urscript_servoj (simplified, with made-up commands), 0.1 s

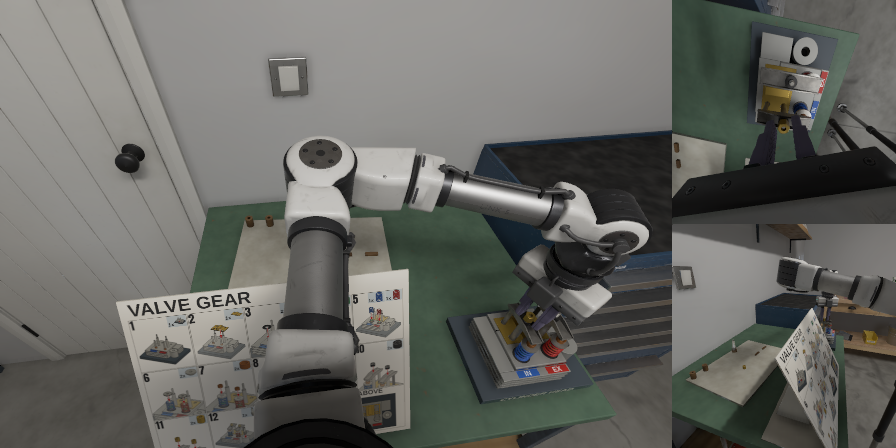R joints 0 100 91 113 -98 -86 -46, 488 -383 157, 0 0 -100, -92 -39 0, 22. Torso joints 682. Base. Camera 251 -11 657, 71 -10 -70, -13 -99 0
servoj([0.0063, 1.7370, 1.5814, 1.9701, -1.7163, -1.4971, -0.8014])
rq_move(204)
set_torso([0.682])
set_base([0.000, 0.000, 0.0000])

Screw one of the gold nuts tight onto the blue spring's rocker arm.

servoj([0.0082, 1.7563, 1.5965, 1.9687, -1.7293, -1.4780, -1.2780])
